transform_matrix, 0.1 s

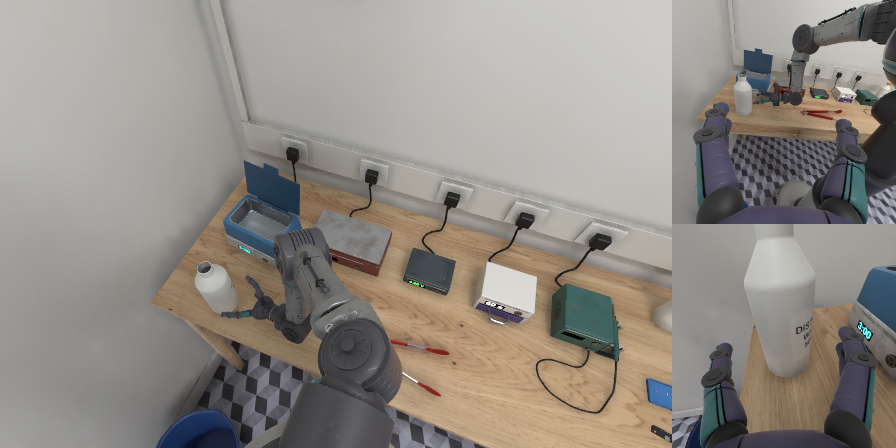R 350 -306 97, 98 -9 -17, -10 -100 0, 83, tips 0 -50 96, 8 49 96, -8 49 97. L 280 82 309, -7 -99 -14, -100 5 8, 83, tips 0 50 96, 8 -49 97, -8 -49 97. Camera 7 -68 876, 21 -54 -81, -93 -37 0
right matrix: 0.170 -0.096 0.981 0.350 -0.020 -0.995 -0.094 -0.306 0.985 -0.004 -0.171 0.097; gripper: 0.083; thumb: 0.000 -0.050 0.096; index: 0.008 0.049 0.096; middle: -0.008 0.049 0.097
left matrix: 0.072 -0.995 -0.065 0.280 -0.141 0.055 -0.988 0.082 0.987 0.080 -0.137 0.309; gripper: 0.083; thumb: 0.000 0.050 0.096; index: 0.008 -0.049 0.097; middle: -0.008 -0.049 0.097

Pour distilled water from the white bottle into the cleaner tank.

right matrix: 0.170 -0.096 0.981 0.367 -0.020 -0.995 -0.094 -0.308 0.985 -0.004 -0.171 0.091
left matrix: 0.072 -0.995 -0.065 0.280 -0.142 0.055 -0.988 0.081 0.987 0.080 -0.137 0.309
